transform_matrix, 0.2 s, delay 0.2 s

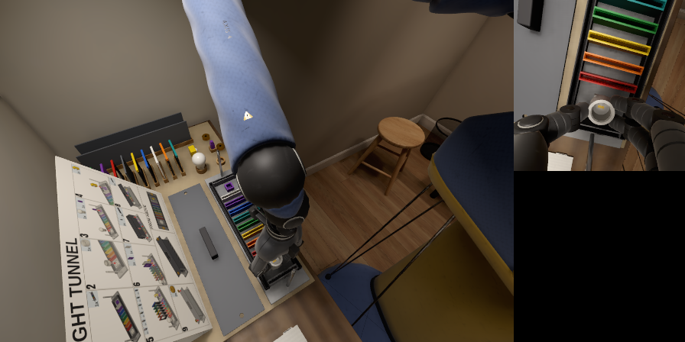R 475 -99 59, 1 0 -100, -84 -54 -1, 26, tips 0 -24 176, 15 24 177, -15 24 177. Base. Camera 549 94 663, -9 -62 -78, -99 13 1
matrix: 0.543 -0.840 0.007 0.475 -0.840 -0.543 0.004 -0.099 0.000 -0.008 -1.000 0.059; gripper: 0.026; thumb: 0.000 -0.024 0.176; index: 0.015 0.024 0.177; middle: -0.015 0.024 0.177
base: 0.000 0.000 0.000

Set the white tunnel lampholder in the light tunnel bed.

matrix: 0.543 -0.840 0.010 0.475 -0.840 -0.543 0.005 -0.100 0.001 -0.011 -1.000 0.060; gripper: 0.028; thumb: 0.000 -0.027 0.176; index: 0.015 0.026 0.177; middle: -0.015 0.026 0.177
